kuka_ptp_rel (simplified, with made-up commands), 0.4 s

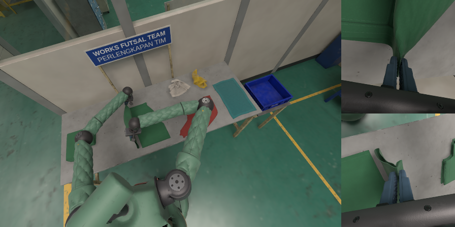R joints 81 45 -87 134 82 -67 89, 537 -12 1071, 1 42 -91, 1 91 42, 6. L joints 75 10 -84 64 56 -100 54, 954 -6 949, 13 38 -92, -5 93 38, 6. Torso joints 768. Base. Camera 45 -273 2160, 46 -8 -88, -33 -94 -9

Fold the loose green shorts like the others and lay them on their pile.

R: PTP_REL {A1 -0.04, A2 -0.38, A3 -0.02, A4 -0.14, A5 -0.17, A6 -0.03, A7 0.25}
R: GRIP(7.2)
L: PTP_REL {A1 0.00, A2 0.17, A3 0.04, A4 0.07, A5 -0.02, A6 0.03, A7 -0.11}
L: GRIP(7.4)
